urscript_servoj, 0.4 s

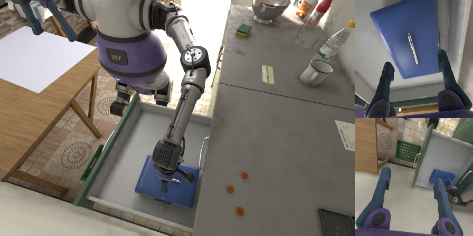R joints 128 2 -91 65 -55 105 -113, 444 28 540, 0 0 -100, 0 100 0, 100. L joints 89 35 -112 43 106 -75 96, 641 422 154, 0 0 -100, 100 0 0, 100. Torso joints 132. Camera 802 478 790, -55 -12 -82, -26 97 3
servoj([2.2330, 0.0271, -1.5955, 1.1267, -0.9571, 1.8321, -1.9654]) # right
rq_move(0) # right
servoj([1.5590, 0.6081, -1.9463, 0.7420, 1.8531, -1.3123, 1.6721]) # left
rq_move(0) # left
set_torso([0.132])

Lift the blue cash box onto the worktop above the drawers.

servoj([2.0988, 0.0296, -1.4055, 1.1676, -1.1193, 1.9014, -1.8233]) # right
servoj([1.5335, 0.6026, -1.9472, 0.7366, 1.8491, -1.2802, 1.6735]) # left
